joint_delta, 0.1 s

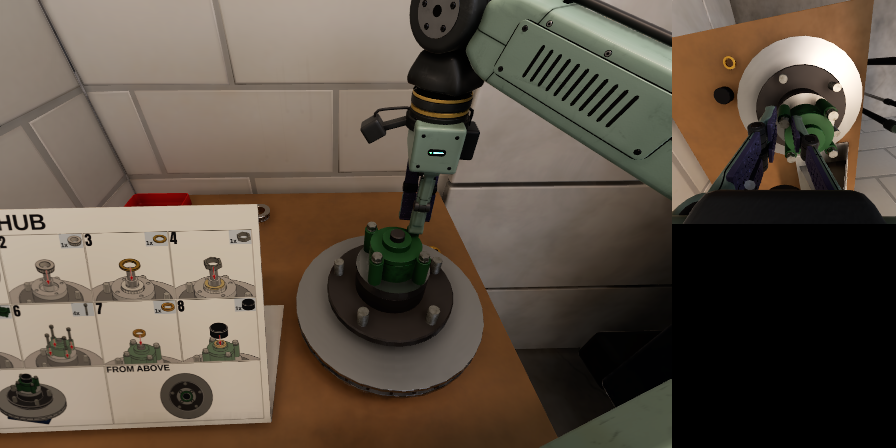R joints 76 115 -61 109 124 -106 139, 596 -86 210, 0 0 -100, -100 8 0, 19. Torso joints 600. Base. Camera 241 6 489, 76 5 -64, 7 -100 0

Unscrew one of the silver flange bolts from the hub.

R504509494499506507712488 B500500500
